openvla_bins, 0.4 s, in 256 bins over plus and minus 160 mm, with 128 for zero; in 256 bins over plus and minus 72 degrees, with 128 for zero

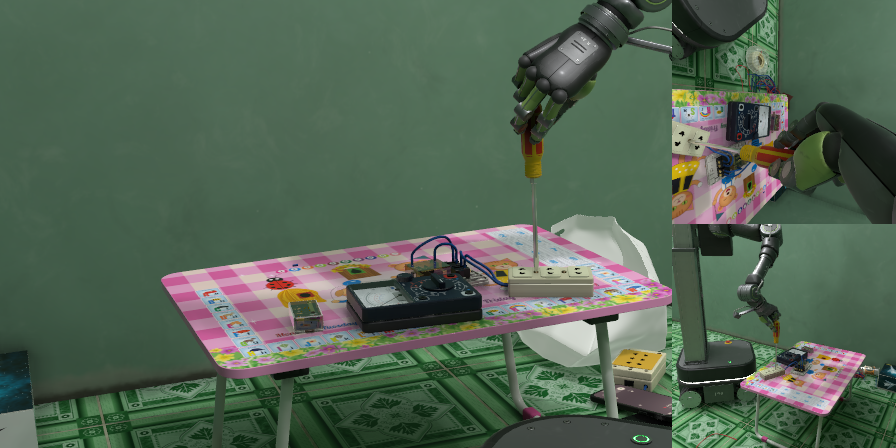R 253 -121 1395, -33 70 63, -66 31 -69, 16, tips 16 36 112, 25 66 113, 2 69 115, -12 46 59, -26 43 54. Camera 766, -5 -97 -26

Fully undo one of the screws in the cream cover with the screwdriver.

130 128 129 126 97 120 4 128 128 128 128 128 128 128 128 128 128 128 128 128 128 128
